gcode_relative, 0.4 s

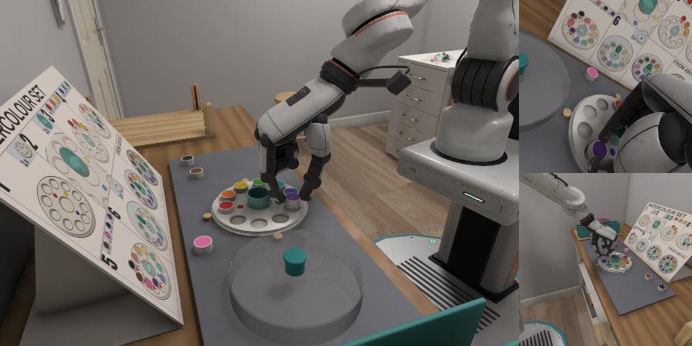R 608 17 55, -1 0 -100, 93 -36 0, 11, tips 21 43 177, 22 87 178, 9 64 90, -15 61 79, -31 59 72. Camera 895 443 367, -42 -78 -47, -87 49 -4

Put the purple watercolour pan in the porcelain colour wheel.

G91 G1 X0.1 Y0.2 Z-2.4 A0.0 B0.0 C0.0 S0.0
